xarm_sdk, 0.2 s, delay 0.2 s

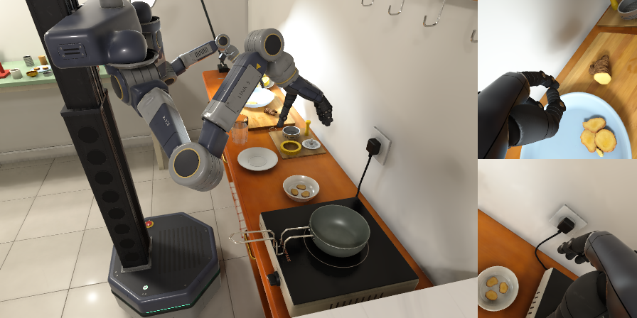R 491 -315 291, 0 0 -100, 100 0 0, 96, tips 15 -12 123, 21 106 124, 4 106 125, -13 107 122, -28 104 102. L 512 374 110, 11 -6 -99, -88 45 -12, 0, tips 32 -78 95, 29 -110 121, 6 -40 64, -10 -38 59, -22 -38 54. Base. Camera 195 -991 688, 15 80 -58, 98 -20 -2
right.set_servo_cartesian([491.0, -315.3, 291.0, -179.9, -0.1, 90.0])
right.set_gripper_position(850)
right.move_thumb(14.9, -12.0, 123.1)
right.move_index(21.1, 105.6, 124.2)
right.move_middle(4.0, 106.3, 125.3)
right.move_ring(-12.5, 106.7, 121.6)
right.move_little(-28.1, 104.4, 102.2)
left.set_servo_cartesian([512.3, 373.8, 109.8, -172.9, -0.1, -117.1])
left.set_gripper_position(0)
left.move_thumb(32.3, -77.7, 94.6)
left.move_index(29.0, -109.6, 121.1)
left.move_middle(5.7, -40.0, 63.8)
left.move_ring(-9.7, -38.0, 58.8)
left.move_little(-21.9, -37.7, 54.5)
base.move(0.0, 0.0, 0.0)

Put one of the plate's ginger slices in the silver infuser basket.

right.set_servo_cartesian([490.9, -315.5, 291.0, -179.9, -0.1, 90.0])
left.set_servo_cartesian([504.5, 404.4, 84.1, -172.3, 0.0, -119.8])
left.move_thumb(32.2, -77.7, 94.6)
left.move_middle(5.7, -39.9, 64.1)
left.move_ring(-9.8, -37.4, 58.9)
left.move_little(-21.2, -37.0, 55.0)
base.move(0.0, 0.1, 0.0)
